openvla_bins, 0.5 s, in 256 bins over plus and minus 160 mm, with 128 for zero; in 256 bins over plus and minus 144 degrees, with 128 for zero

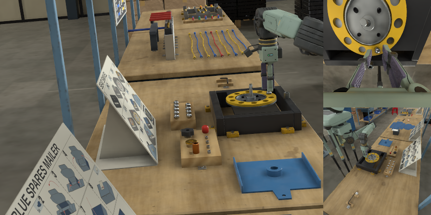R 387 -80 1867, 9 95 29, 1 -29 96, 28. Base. Camera 614, -9 -95 -29

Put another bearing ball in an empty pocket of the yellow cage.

57 93 131 128 128 128 59 128 128 128
